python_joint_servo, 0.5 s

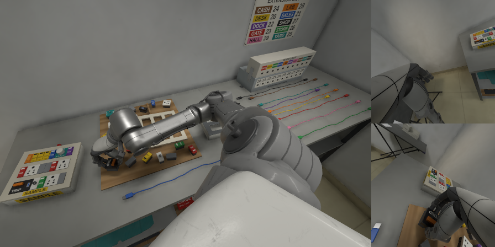R joints 35 54 -55 132 36 -67 41, 526 -142 91, 0 -1 -100, 79 61 -1, 41, tips 14 21 134, 26 78 135, 7 78 136, -11 46 61. L joints 36 138 -60 133 103 -19 18, 406 563 309, 0 0 -100, -100 0 0, 104, tips 9 10 133, 25 -112 135, 6 -113 135, -11 -113 131. Torso joints 782. Base. Head -52 46. Camera 103 -62 642, 42 -55 -72, -79 -61 0
right.servo_j([0.608, 0.951, -0.961, 2.304, 0.623, -1.169, 0.716])
right.gripper.move(0.041)
right.move_thumb(0.014, 0.021, 0.134)
right.move_index(0.026, 0.078, 0.135)
right.move_middle(0.007, 0.078, 0.136)
right.move_ring(-0.011, 0.046, 0.061)
left.servo_j([0.623, 2.400, -1.041, 2.317, 1.793, -0.340, 0.319])
left.gripper.move(0.104)
left.move_thumb(0.009, 0.010, 0.133)
left.move_index(0.025, -0.112, 0.135)
left.move_middle(0.006, -0.113, 0.135)
left.move_ring(-0.011, -0.113, 0.131)
torso.move(0.782)
base.move(0.000, 0.000, 0.000)
head.move(-0.916, 0.801)

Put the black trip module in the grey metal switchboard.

right.servo_j([0.624, 1.291, -0.943, 2.349, 1.117, -0.827, 0.141])
right.gripper.move(0.026)
right.move_thumb(0.014, 0.033, 0.133)
right.move_index(0.025, 0.072, 0.134)
right.move_middle(0.006, 0.071, 0.134)
right.move_ring(-0.011, 0.047, 0.060)
head.move(-0.914, 0.801)
